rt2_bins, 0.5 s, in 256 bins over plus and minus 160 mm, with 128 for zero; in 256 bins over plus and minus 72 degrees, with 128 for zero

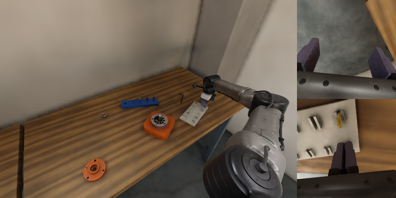R 6 -836 899, 0 0 -100, -42 -91 0, 3. L 517 82 1158, 0 0 -100, 0 -100 0, 94. Base. Head -75 40. Camera 182 -82 1517, 20 -74 -65, -97 -26 0

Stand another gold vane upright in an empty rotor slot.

0 138 136 150 129 128 125 255 128 128 128 128 128 128 0 128 128 128 128 128
